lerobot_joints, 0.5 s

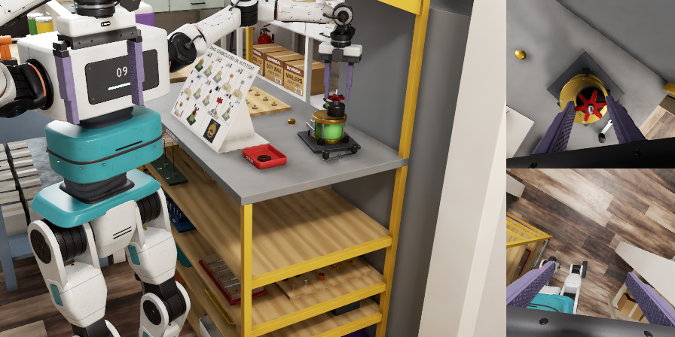R joints 130 42 -89 94 -56 115 -121, 385 -214 390, 0 0 -100, 0 -100 0, 128. L joints 28 106 -39 64 -73 88 -103, 264 730 162, 0 0 -100, 93 37 0, 55. Torso joints 389. Base. Camera 1231 -768 727, -60 68 -43, 75 67 1
{"right_j1.pos": 130.4, "right_j2.pos": 42.4, "right_j3.pos": -88.5, "right_j4.pos": 93.5, "right_j5.pos": -56.0, "right_j6.pos": 115.2, "right_j7.pos": -120.7, "right_grip.pos": 100, "left_j1.pos": 28.0, "left_j2.pos": 106.2, "left_j3.pos": -38.7, "left_j4.pos": 64.3, "left_j5.pos": -72.9, "left_j6.pos": 87.7, "left_j7.pos": -103.4, "left_grip.pos": 43, "t1.pos": 389.4, "forward.pos": 0.0, "left.pos": 0.0, "turn_left.pos": 0.0}

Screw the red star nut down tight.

{"right_j1.pos": 130.4, "right_j2.pos": 42.4, "right_j3.pos": -88.5, "right_j4.pos": 93.5, "right_j5.pos": -56.1, "right_j6.pos": 115.2, "right_j7.pos": -120.7, "right_grip.pos": 100, "left_j1.pos": 28.1, "left_j2.pos": 106.1, "left_j3.pos": -38.6, "left_j4.pos": 64.4, "left_j5.pos": -73.0, "left_j6.pos": 87.8, "left_j7.pos": -104.6, "left_grip.pos": 54, "t1.pos": 389.4, "forward.pos": 0.0, "left.pos": 0.0, "turn_left.pos": 0.0}
